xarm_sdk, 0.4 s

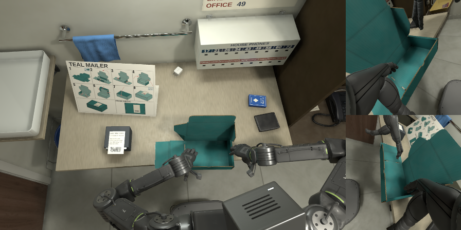R 337 -127 949, -19 -17 -97, 73 63 -25, 81, tips 13 -15 101, 18 90 104, 4 91 105, -11 91 101, -24 90 84. L 331 92 906, -28 -2 -96, -87 43 24, 81, tips 13 31 89, 17 -110 90, 4 -110 92, -11 -111 88, -26 -105 70. Base. Camera 110 182 2052, 39 -2 -92, -7 -100 -1
right.set_servo_cartesian([336.7, -127.0, 949.1, -165.5, 0.3, 130.8])
right.set_gripper_position(850)
right.move_thumb(12.7, -14.5, 101.0)
right.move_index(17.5, 89.7, 103.9)
right.move_middle(3.6, 90.7, 104.6)
right.move_ring(-10.6, 90.6, 101.4)
right.move_little(-23.7, 89.8, 84.4)
left.set_servo_cartesian([330.7, 91.6, 906.3, 165.7, -7.7, -114.4])
left.set_gripper_position(850)
left.move_thumb(12.7, 31.4, 88.8)
left.move_index(17.3, -110.4, 89.9)
left.move_middle(3.6, -109.6, 91.8)
left.move_ring(-10.8, -110.8, 87.6)
left.move_little(-25.7, -104.9, 70.2)
base.move(0.0, 0.0, 0.0)

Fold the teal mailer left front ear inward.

right.set_servo_cartesian([367.0, -54.1, 904.0, -174.1, 0.2, 140.9])
right.move_thumb(12.7, -10.9, 102.7)
right.move_index(17.5, 89.1, 104.5)
right.move_middle(3.6, 89.5, 104.9)
right.move_ring(-10.6, 89.7, 101.8)
right.move_little(-23.5, 88.1, 85.4)
left.set_servo_cartesian([303.9, 171.5, 904.6, 167.8, -0.6, -132.9])
left.move_thumb(12.3, 30.5, 88.8)
left.move_middle(3.8, -110.4, 91.3)
left.move_little(-25.8, -105.9, 69.0)
base.move(0.1, 0.0, 0.0)
